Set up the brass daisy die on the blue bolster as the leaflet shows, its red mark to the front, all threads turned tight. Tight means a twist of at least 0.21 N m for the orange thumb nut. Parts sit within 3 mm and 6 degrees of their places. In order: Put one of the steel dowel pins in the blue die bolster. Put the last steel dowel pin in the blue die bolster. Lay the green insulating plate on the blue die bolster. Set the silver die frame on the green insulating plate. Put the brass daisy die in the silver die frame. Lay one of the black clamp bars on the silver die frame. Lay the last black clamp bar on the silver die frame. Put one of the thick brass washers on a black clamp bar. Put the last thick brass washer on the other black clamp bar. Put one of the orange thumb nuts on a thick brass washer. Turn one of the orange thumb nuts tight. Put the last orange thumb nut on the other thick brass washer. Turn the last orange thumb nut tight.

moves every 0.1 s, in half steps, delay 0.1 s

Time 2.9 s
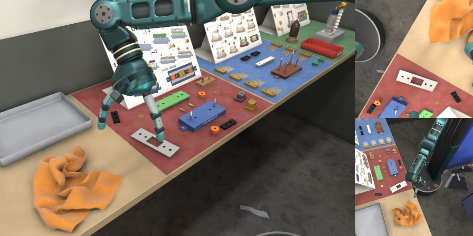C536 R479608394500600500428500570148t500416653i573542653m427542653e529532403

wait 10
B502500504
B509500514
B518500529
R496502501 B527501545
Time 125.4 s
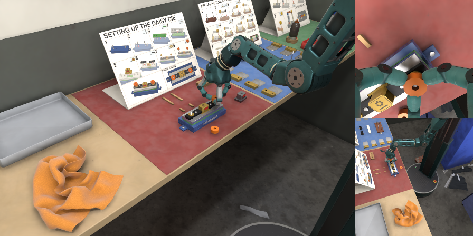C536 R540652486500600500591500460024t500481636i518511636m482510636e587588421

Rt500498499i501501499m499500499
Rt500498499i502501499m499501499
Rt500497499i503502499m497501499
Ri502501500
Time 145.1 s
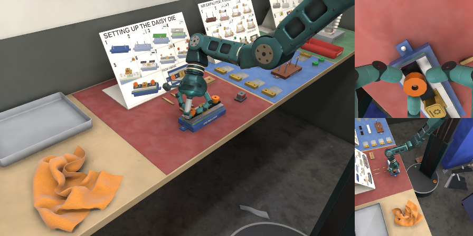C536 R516652463500600500528500596035t500474637i523513636m478513636e566578435

Rt500508499i493496500m507496500
Rt500506500i495497500m505497500
Rt500503498i495497497m505497497
Rt500505495i492495493m509495493
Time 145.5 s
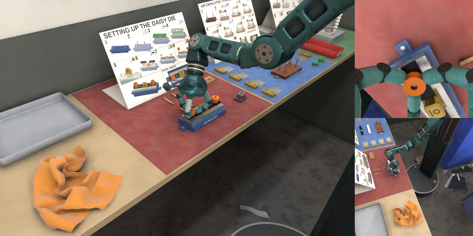C536 R516652464500600500528501596026t500480637i519511637m481511637e566578435

Rt500507494i489494491m512493491
Ri490494493
Rm510494493
hold
hold
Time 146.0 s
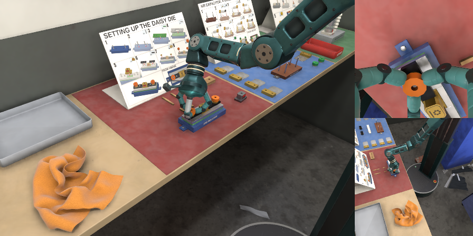C536 R517653464500600499528501596023t500480635i518510635m482510635e566578435

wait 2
R498496501
R498494501
hold
Rt500508495i489493492m512493491
Rt500509494i487492490m514492490
R498496501500506500500t500510493i485491489m515491488
R498496501502536499500
R498494501502570499500m515491489
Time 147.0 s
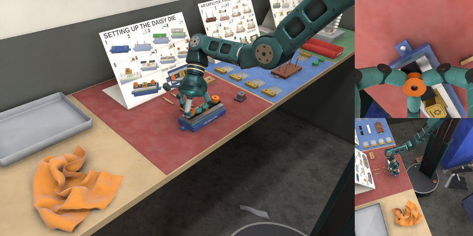C536 R517653464500600499532501595023t500481635i517510635m483510635e566578435

R498494501500590500500t500510494i486492490
R498494501501596502500
R498494501501594502500
R498494501500594500500
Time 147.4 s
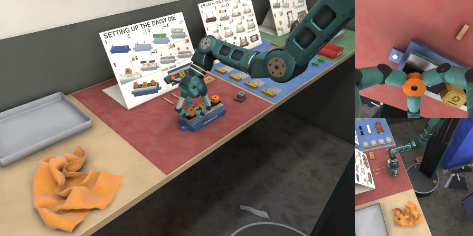C536 R516653464501600499576500565022t500481635i517510635m483510635e574583428

R498496501500594500500
R498496501500592500500
R500494500501580502500
R501494497501564502500
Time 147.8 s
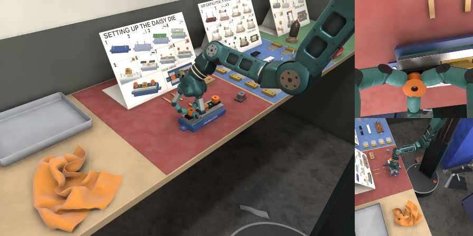C536 R516653464500600499600500506022t500481635i517510635m482510635e580587419

R501494497502542499500
R501494497500524500500
R501494497500514500500i486492489m516490487
R501494497500514500500
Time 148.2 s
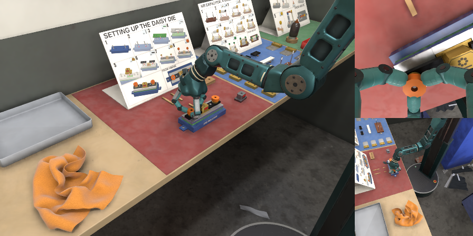C536 R516653464500600499597500475022t500482635i517510635m482510635e582588416

R499494496502514499500
R499494496500514500500
R499494496500512500500
R501494497499510498500
